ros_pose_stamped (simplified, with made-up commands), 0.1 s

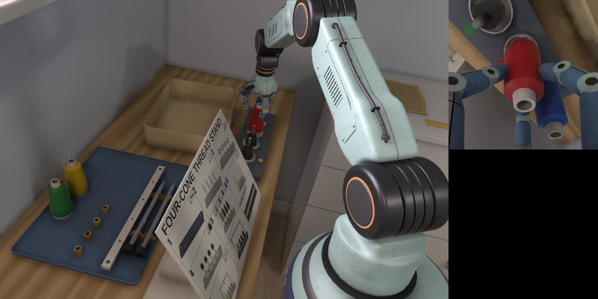R 262 -597 114, -2 -7 -100, 44 -90 6, 39, tips 0 -27 146, 24 14 146, -24 13 146. Base. Camera 185 462 751, 13 -78 -61, -96 -24 10
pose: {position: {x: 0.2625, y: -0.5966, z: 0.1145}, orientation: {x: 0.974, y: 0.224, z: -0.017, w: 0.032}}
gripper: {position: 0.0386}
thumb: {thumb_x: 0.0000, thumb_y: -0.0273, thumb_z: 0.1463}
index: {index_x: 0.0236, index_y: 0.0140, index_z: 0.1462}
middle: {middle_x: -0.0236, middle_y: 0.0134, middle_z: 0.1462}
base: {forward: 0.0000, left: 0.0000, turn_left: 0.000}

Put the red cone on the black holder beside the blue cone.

pose: {position: {x: 0.2623, y: -0.5964, z: 0.1131}, orientation: {x: 0.974, y: 0.224, z: -0.017, w: 0.033}}
gripper: {position: 0.0254}
thumb: {thumb_x: 0.0000, thumb_y: -0.0283, thumb_z: 0.1463}
index: {index_x: 0.0246, index_y: 0.0140, index_z: 0.1462}
middle: {middle_x: -0.0246, middle_y: 0.0144, middle_z: 0.1462}
base: {forward: 0.0000, left: 0.0001, turn_left: 0.000}
